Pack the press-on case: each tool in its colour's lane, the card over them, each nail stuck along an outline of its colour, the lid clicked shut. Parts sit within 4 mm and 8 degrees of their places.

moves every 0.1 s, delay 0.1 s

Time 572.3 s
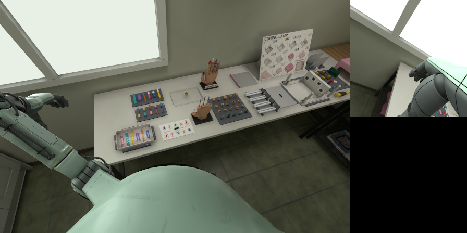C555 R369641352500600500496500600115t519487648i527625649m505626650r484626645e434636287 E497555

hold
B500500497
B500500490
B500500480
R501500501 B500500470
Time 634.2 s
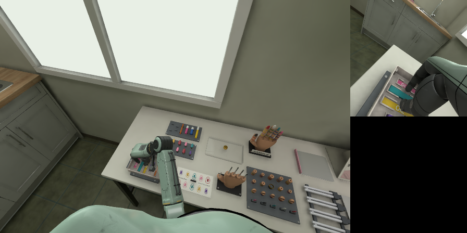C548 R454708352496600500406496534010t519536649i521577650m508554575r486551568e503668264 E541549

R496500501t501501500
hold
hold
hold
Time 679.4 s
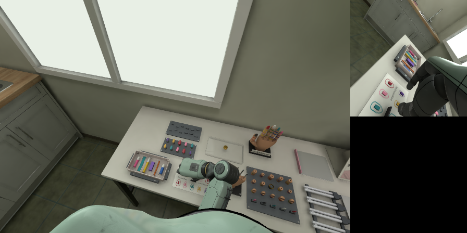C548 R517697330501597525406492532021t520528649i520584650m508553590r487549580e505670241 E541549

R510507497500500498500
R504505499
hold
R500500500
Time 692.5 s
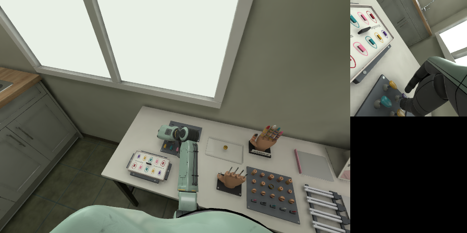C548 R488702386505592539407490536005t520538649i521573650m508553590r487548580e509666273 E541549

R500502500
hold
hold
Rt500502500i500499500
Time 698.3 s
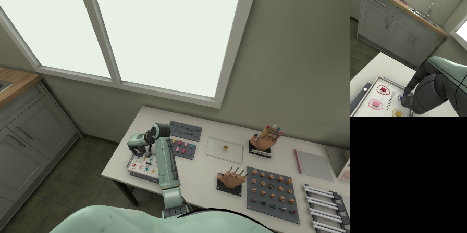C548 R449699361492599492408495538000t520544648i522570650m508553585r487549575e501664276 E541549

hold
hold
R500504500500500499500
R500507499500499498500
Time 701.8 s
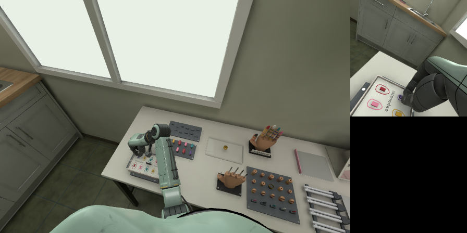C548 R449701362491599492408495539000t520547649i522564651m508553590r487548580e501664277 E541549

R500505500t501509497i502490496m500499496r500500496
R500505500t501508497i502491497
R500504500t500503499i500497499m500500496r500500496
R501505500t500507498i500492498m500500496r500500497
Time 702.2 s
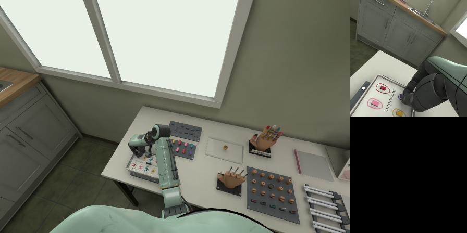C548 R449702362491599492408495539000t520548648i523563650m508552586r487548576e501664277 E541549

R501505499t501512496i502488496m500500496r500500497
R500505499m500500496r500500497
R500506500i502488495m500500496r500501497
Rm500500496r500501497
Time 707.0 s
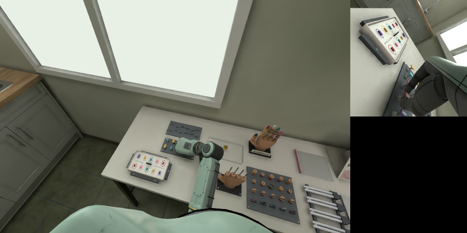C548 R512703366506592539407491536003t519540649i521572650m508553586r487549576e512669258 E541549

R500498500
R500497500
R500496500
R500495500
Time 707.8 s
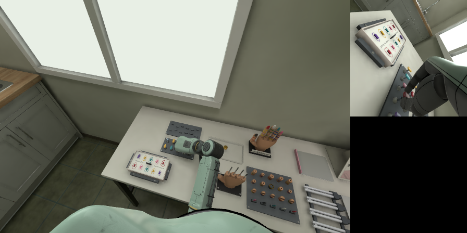C548 R511699366505592538407491536003t519540649i521572650m508553586r487549576e512669259 E541549

R462496490492500502500
R457498488491499503500
R456499487491499503500
R455499487491500503500
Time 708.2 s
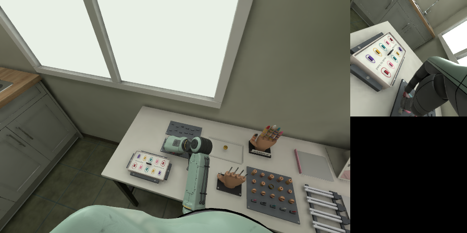C548 R495697362502596527407492537003t519540649i521572650m508553586r487549576e510669259 E541549

R455499488491500503500
R455499488492500504500
R455500488492500504500
R456500487491500503500
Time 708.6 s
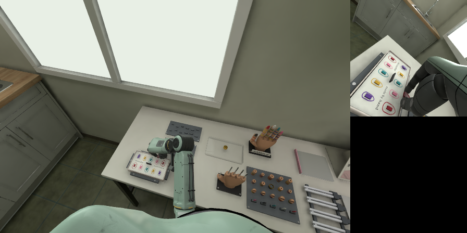C548 R475697356499599513408494538003t519540649i521572650m508553586r487549576e507669260 E541549

R456500488491500503500
R456501488491499504500
R461501490492499504500
R469502492492500503500
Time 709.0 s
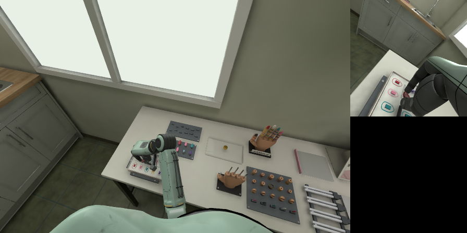C548 R455697350495600500408495538003t519540649i521572650m508553586r487549576e504668263 E541549

R480505495495500502500
R490505497498500502500
R497503499
hold
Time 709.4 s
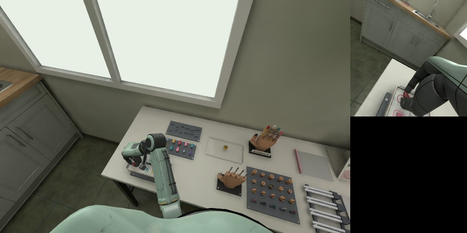C548 R445699347492599492408496538003t519540649i521572650m508553586r487549576e502667265 E541549

hold
R500504500500499500500
R500508500500498500500
R500507500
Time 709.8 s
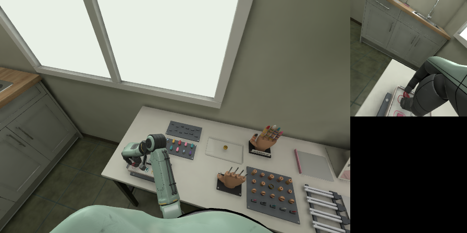C548 R445700347491599492408495538003t519540649i521572650m508553586r487549576e502667265 E541549

R500503500t501502500m500500499r500500499
R500501500
R500501500
Rt500501500i500499500r500500501
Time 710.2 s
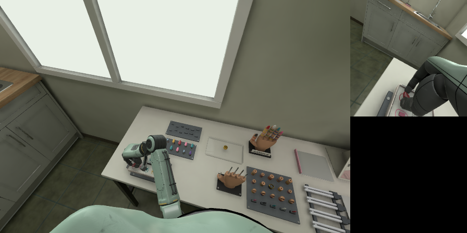C548 R445702347491599491407495537003t520540649i521572650m508553585r487549575e502668265 E541549

Rt499500500i500501500m500500501r500500501
Rt500499500
Ri500501500
Rt500498500i500502500
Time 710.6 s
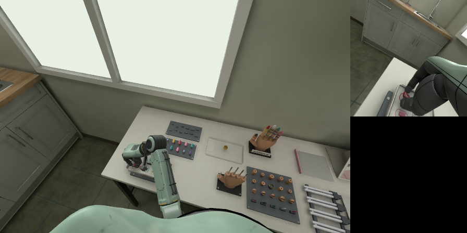C548 R445702347491599491407495537005t519539649i521573650m508553586r487549576e502668265 E541549

Rt500497500i500503500
hold
Rm500500502r500499502
Rr500499503
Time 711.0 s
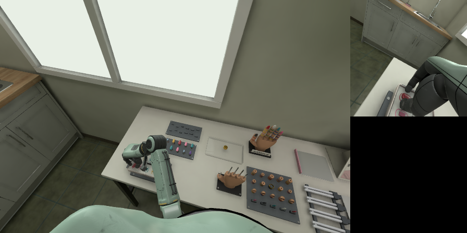C548 R445702347491599491407495537008t519537649i521575650m508553586r487549576e502668265 E541549

Rm500500502
Rm500500502r500500502
hold
hold
R500497500
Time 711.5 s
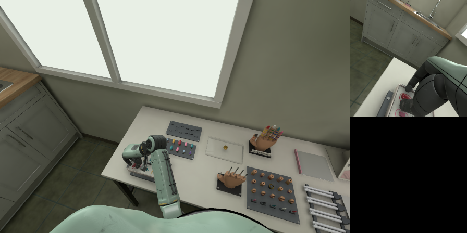C548 R445702347491599491407495537009t519536649i521576650m508553589r487548579e502668265 E541549

R500495501t500503500i500498500
R501496504500501500500t500506500i500495500
R502498506500503500500t500506500
R501499504t500506500i500495500
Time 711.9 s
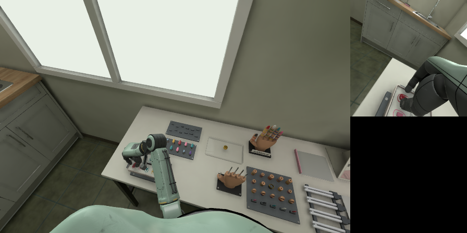C548 R445700348491599492408495538004t519540649i521573650m508553589r487548580e502667265 E541549

Rt500502499i500499499
R500500500t501506498i501495498m500499499r500500499
Rt500502500i500499500m500499500r500500501
Rt500503500i500499501
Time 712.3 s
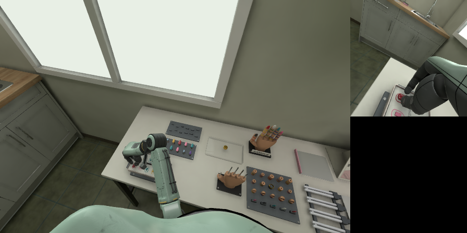C548 R445700349491599492408495539000t520545648i522569649m508553589r487548579e502667266 E541549

Ri500499501r500500501
Rt500504500i501496500
Ri501495500
Ri500496500
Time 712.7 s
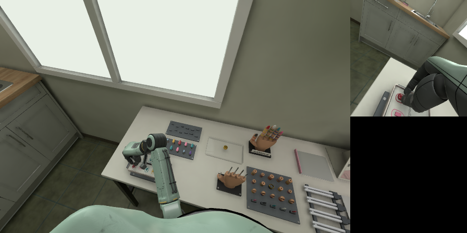C548 R445700349491599492408495539000t520548648i522567650m508552589r487548580e502667266 E541549

R500501500t499500500
R500503500t500505498i501495498m500500499r500500498
R500505500t501511497i502490497m500500497r500500496
R500505500t501510497i502491497m500500496
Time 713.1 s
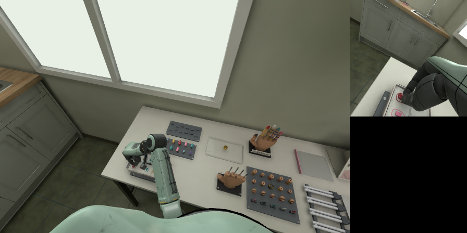C548 R445701349491599492408495539000t520549648i522564650m508552589r487548579e502667266 E541549

R500504500t501506498i501495498m500500496r500500496
R500506499t501511496i501490496m500500496r500500497
Rt501513495i501488495m500500496r500500497
Rt501513496m500500496r500500497
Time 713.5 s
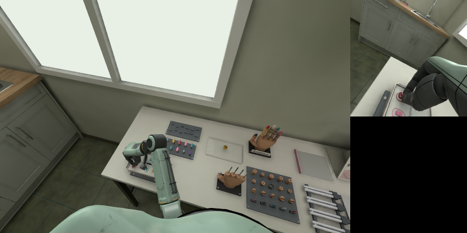C548 R445702349491599492408495539000t520550648i522564650m508552583r487548574e502667266 E541549

R500506500m500500496r500501497
Ri502488496m500500496r500501497
Rr500501497
R500502500501500499500m500501497r500501497
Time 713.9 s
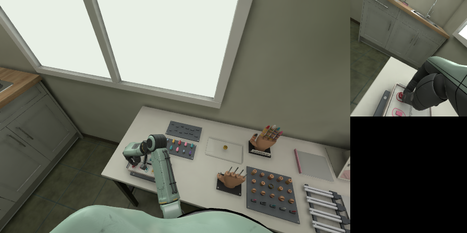C548 R445702349491599492408495539000t519550648i522564650m508552578r487549571e502667266 E541549

R500497499502500499500
R505492502504500498500t501510496i502490496m500501500
R514487508508500497500t501501498i501498498m500500502r500499504
R524488515511500497500t500491500i499508500m500499509r500499506
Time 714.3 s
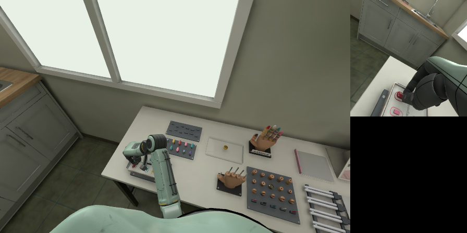C548 R447699350493600497408495539000t519550648i522564650m508553577r487550568e502668264 E541549

R533494521512500497500t500487500i498511500r500499507
R538499524511500497500t500489501r500499507
R539501525511500496500m500500503r500499506
R540501525511500496500m500500503
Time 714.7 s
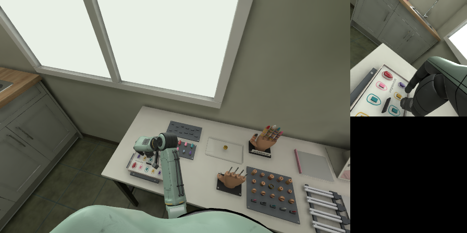C548 R462697360497599514408492538005t519539648i521574650m508552585r487548577e504668263 E541549

R540500525511500496500
R536500522511500496500m499500503
R530501519512500496500
R523502514510500496500
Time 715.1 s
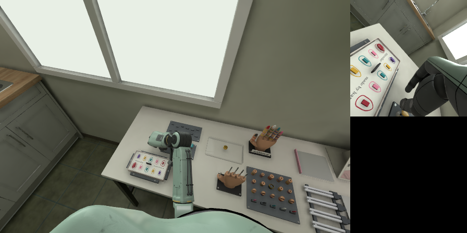C548 R479697371503595531407491536007t519537649i521575650m508552589r487548580e507668264 E541549

R515502509506500497500
R508502505503500499500
hold
hold
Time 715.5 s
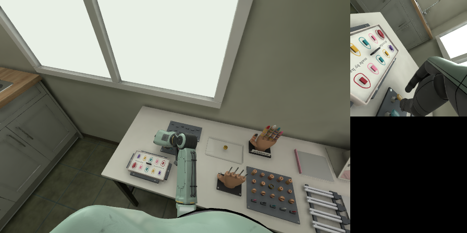C548 R485698375505592539407490535007t519537649i521575650m508552589r487548580e508668263 E541549

hold
hold
R500505499501501500500
R499510499
R499510500
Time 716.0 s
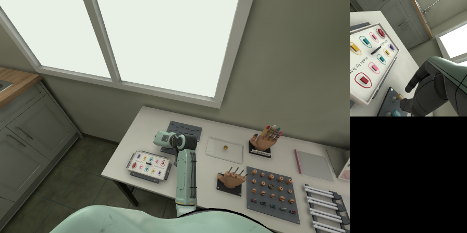C548 R485699374506592539407490536007t519537649i521575650m508552589r487548580e508668262 E541549

R500508500
R500507500
R500504500
R500502500
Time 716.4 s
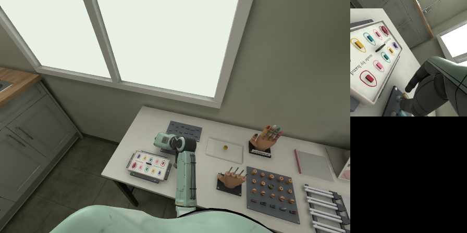C548 R485703375506592539407490536007t519537649i521575650m508552589r487548580e508668261 E541549

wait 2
Rt500502500i500499500
Rt500505500i500496500
hold
Rt500505500i501496500
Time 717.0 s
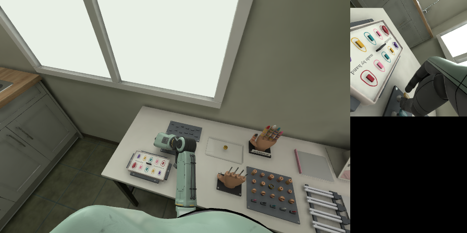C548 R485703375506592539407490536005t520539649i521574650m508552589r487548580e508668261 E541549

Rt500502500i501496500
Rt500499500i501496500
Rt500501500i500499500
Rt500504499i500499499m500500499r500500499
